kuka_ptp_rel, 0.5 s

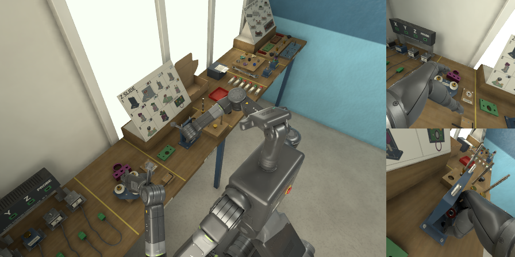R joints 96 16 -109 92 -115 100 -26, 518 -108 27, 18 5 -98, 30 -96 1, 17, tips 17 25 106, 17 70 108, 7 44 66, -10 41 59, -22 40 54. L joints 12 62 13 137 52 -76 95, 441 302 214, 49 -59 -64, -77 -64 0, 96, tips 15 12 123, 21 -106 124, 4 -106 125, -13 -107 122, -28 -104 102. Torso joints 280. Base. Camera -135 552 1145, 46 -48 -74, -74 -67 -2

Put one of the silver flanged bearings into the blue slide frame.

R: PTP_REL {A1 -0.33, A2 0.08, A3 -0.25, A4 0.00, A5 -0.30, A6 -0.29, A7 0.17}
R: GRIP(2.2)
R: SET_index({index_x 0.6, index_y -0.5, index_z -1.2})
